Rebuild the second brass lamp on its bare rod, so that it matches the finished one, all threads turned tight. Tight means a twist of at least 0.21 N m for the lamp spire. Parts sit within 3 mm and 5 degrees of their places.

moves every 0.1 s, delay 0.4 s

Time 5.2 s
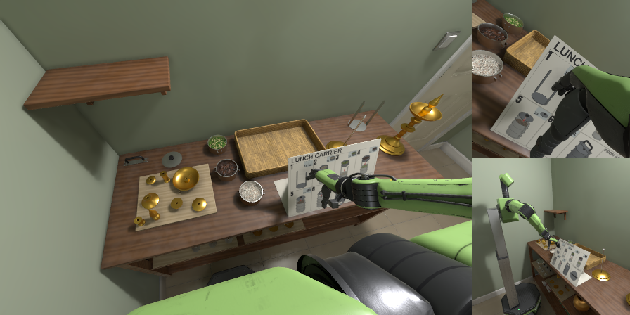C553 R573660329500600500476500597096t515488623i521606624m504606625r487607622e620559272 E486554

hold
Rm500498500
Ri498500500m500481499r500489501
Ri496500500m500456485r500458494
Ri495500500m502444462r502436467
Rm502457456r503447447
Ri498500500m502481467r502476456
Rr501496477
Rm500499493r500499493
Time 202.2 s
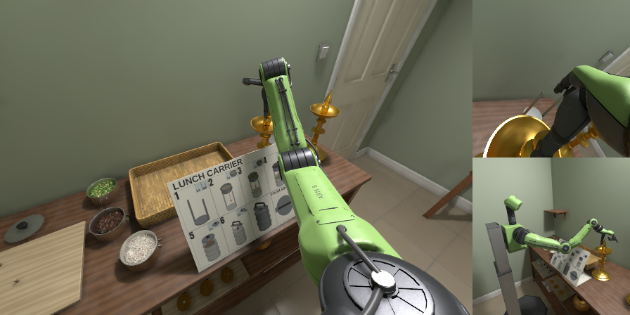C539 R529581433506597522520478595077t515481621i515604624m507543574r490540566e537581340 E467540

R519501508500501499500
R515499500500502500500t491502500
R508499493501503500500t498496499
R501500487501504499500t500494498
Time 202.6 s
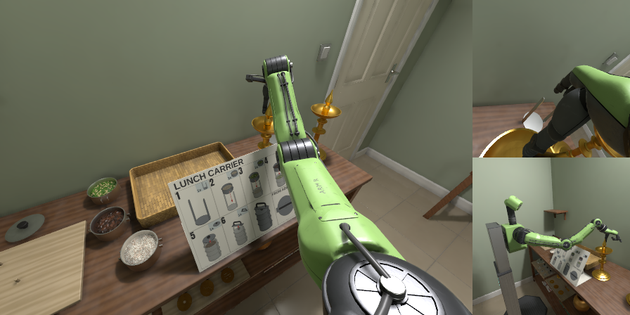C539 R533581439505597522519478596066t521493625i515604624m507543574r490540566e537575341 E467540

R498500483500504500500
R494500482
R488500482t503492498
R483500486500499500500t505488498
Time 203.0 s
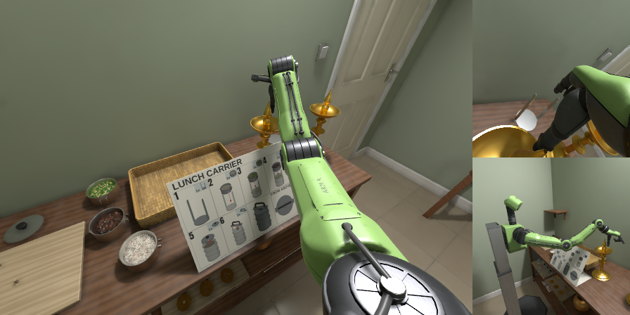C539 R537581437506597522523477594066t514493624i515604624m507543574r490540566e539577340 E467540

R481500492500498500500t510487497
R483500500499497500500t514491498
R488501508499497500500t512498500
R497501514500497500500t503502501
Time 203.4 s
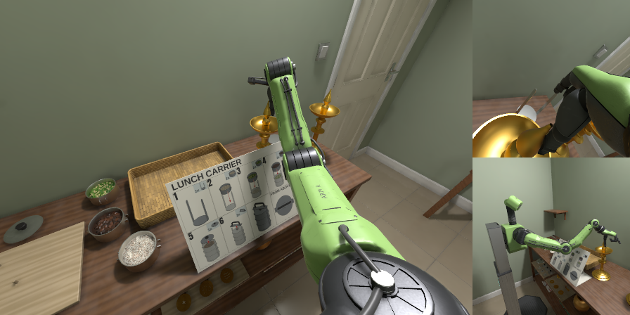C539 R534581431507597522525477594063t506496624i515604624m507543574r490540566e539582339 E467540

R503500516500497500500t498504502
R507499517t495507502
R512499517t492511504
R517499514t489512504
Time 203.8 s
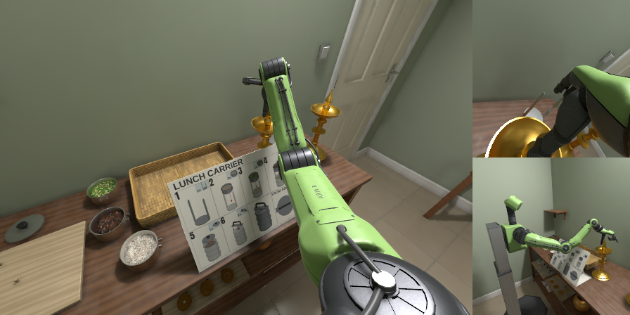C539 R529581433506597522520477595076t521483621i515604624m507543574r490540566e537581339 E467540

R519500508500501499500t487509503
R517500500500502500500t486504501
R509498493501503500500t497499499
R500499487501504500500t501496499
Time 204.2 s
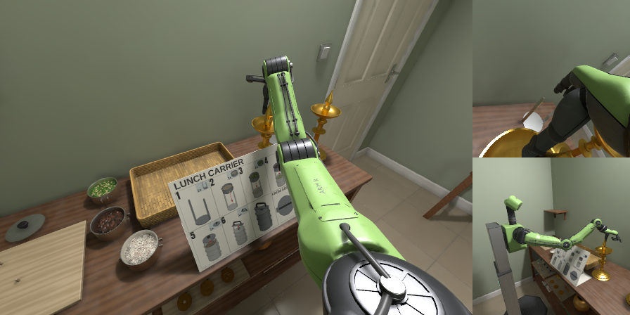C539 R533581439505597522519478596068t525490624i515604624m507543574r490540566e537575341 E467540

R495500483500503500500
R493501482500502500500
R489501482t504492498
R484501486499499500500t506488497
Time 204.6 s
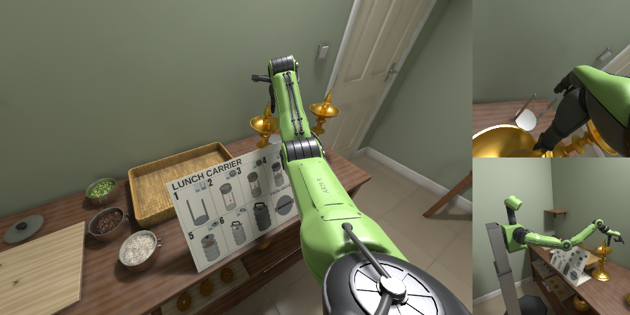C539 R537581437506597522524477594067t513492624i515604624m507543574r490540566e539577341 E467540

R481501492499498500500t510487497
R482501500500497500500t513491498
R489502508500497500500t512497500
R498501514500497500500t502502501
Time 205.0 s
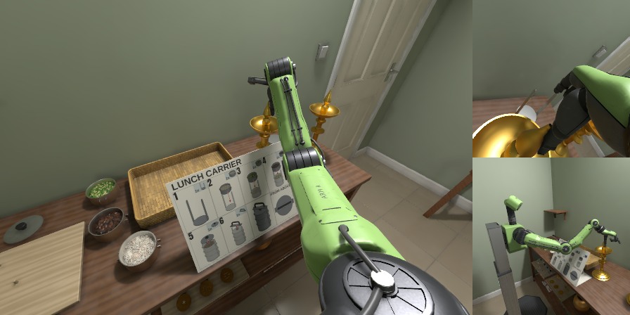C539 R533581431507597522524477594065t506493624i515604624m507543574r490540566e539582339 E467540

R503500517500497500500t497504501
R506499517t494507502
R512499517t493511504
R517500514t489513504
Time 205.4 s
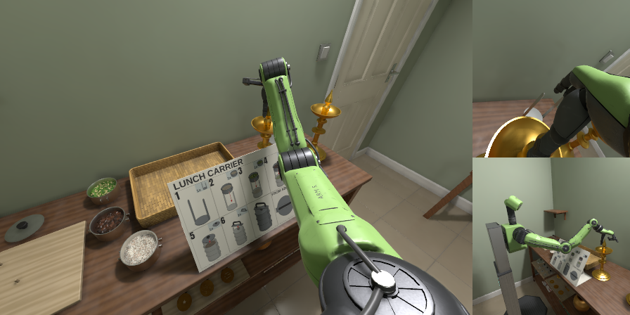C539 R529581433506597522520477595076t521483621i515604624m507543574r490540566e537581339 E467540

R519501508500501500500t485511503
R517500500500502500500t484506501
R509498493501503500500t496499499
R500499487501503499500t502496499
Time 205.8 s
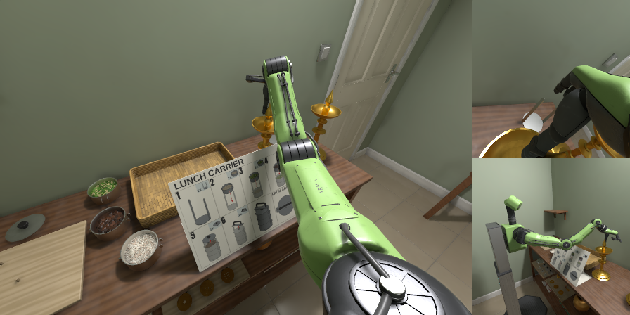C539 R533581439505597522519477595069t526489624i515604624m507543574r490540566e537575341 E467540

R496500483500503500500t504495499
R493500482
R489501483499501500500t504493499
R484501486500499500500t506490498
